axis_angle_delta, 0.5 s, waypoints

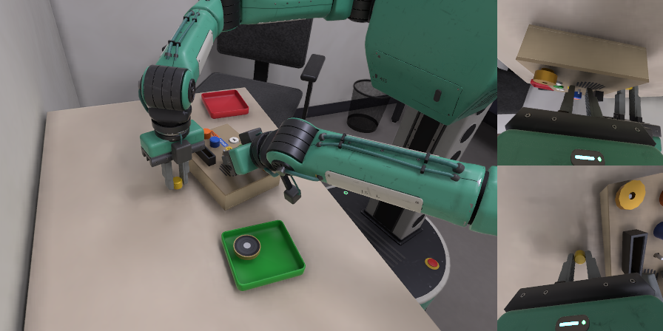R 709 -105 27, 1 0 -100, -100 -4 -1, 22. L 591 -74 62, 3 -78 -62, 100 4 1, 22. Base. Camera 902 397 506, -46 -62 -63, -83 56 6

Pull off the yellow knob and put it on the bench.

right position: 0.1 0.0 -1.3; rotation: 0.90 -0.43 0.08 0.1; gripper: 3.5
left position: -0.2 0.0 -1.7; rotation: 0.96 0.27 -0.09 2.0
base: 0.0 0.0 0.0
